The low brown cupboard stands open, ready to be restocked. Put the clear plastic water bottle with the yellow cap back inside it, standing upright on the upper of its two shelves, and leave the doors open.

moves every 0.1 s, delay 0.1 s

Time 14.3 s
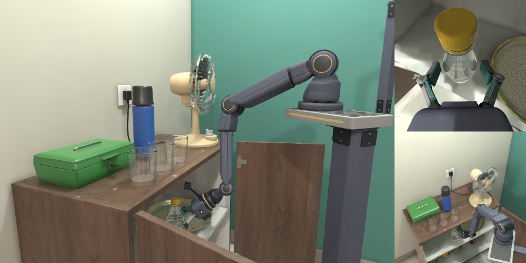C510 R482630479420559495493499600084e533525501

R532487501500501493500
R535481499499500492500
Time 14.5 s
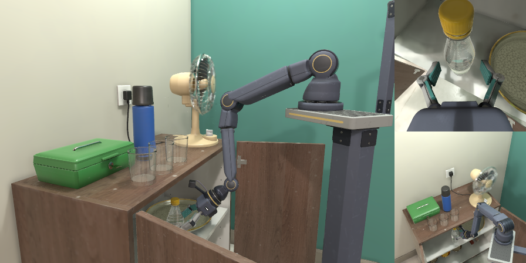C510 R489628479423564495493499600084e533522503

R535480498499500493500
R532484498499500494500
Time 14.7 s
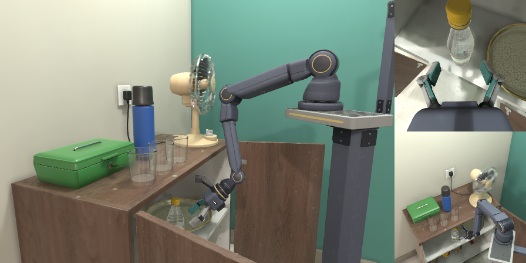C510 R497623479427568495493501600084e532516506

R526489498500500495500
R520493498500500496500
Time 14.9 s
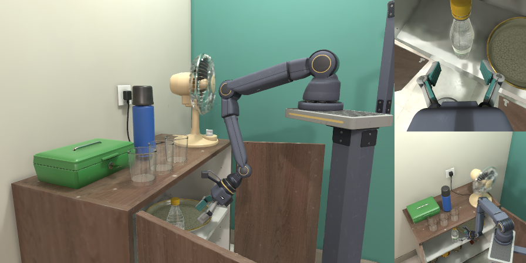C510 R504620478430571494494501600084e532511508

R512496498
hold
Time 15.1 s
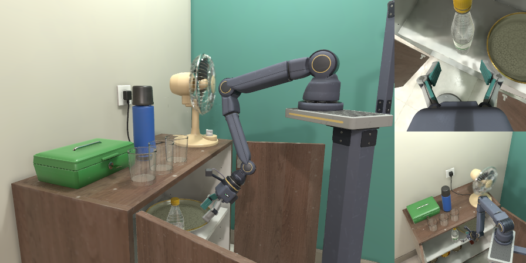C510 R508619478432573494494502600084e531510508

hold
hold
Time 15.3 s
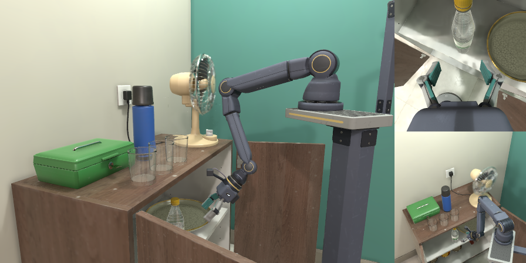C510 R508619478432573495494502600084e532509509

hold
hold
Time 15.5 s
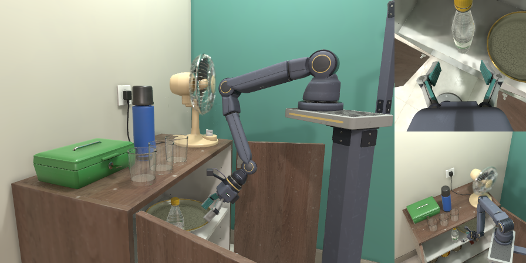C510 R508619478432573494494502600084e532509509

hold
hold
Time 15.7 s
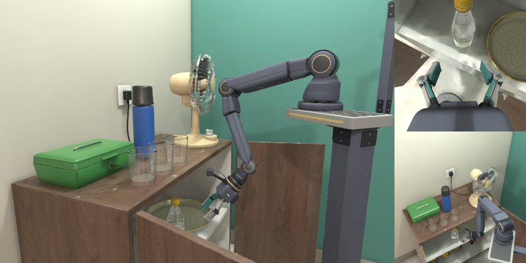C510 R508619478432573494494502600084e531509509

hold
hold
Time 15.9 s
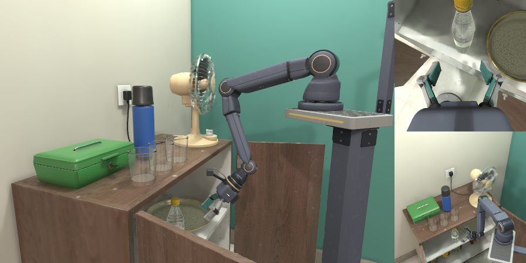C510 R508619478432573494494502600084e531509509

done
